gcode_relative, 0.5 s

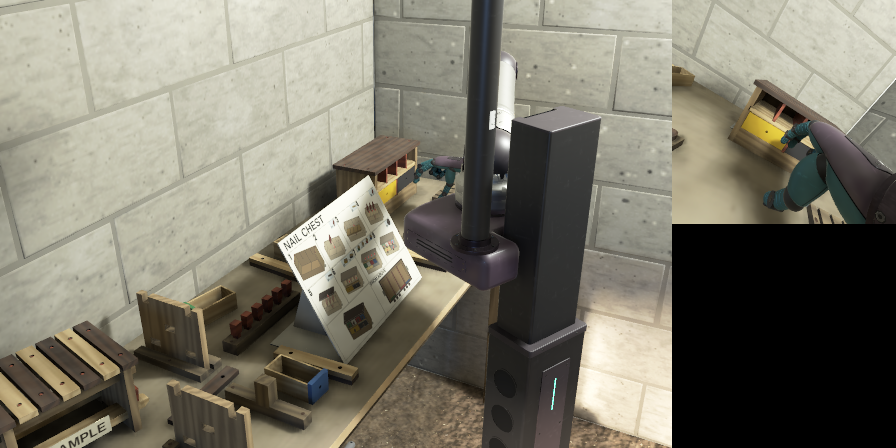R 585 -286 105, 38 31 -87, 80 37 48, 75, tips 15 2 124, 23 92 125, 7 93 125, -10 40 66, -21 39 59. Base. Camera -926 1011 930, 76 -49 -43, -55 -83 -3

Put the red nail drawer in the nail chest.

G91 G1 X-56.1 Y-89.1 Z-13.6 A-0.8 B21.8 C3.2 S75.7
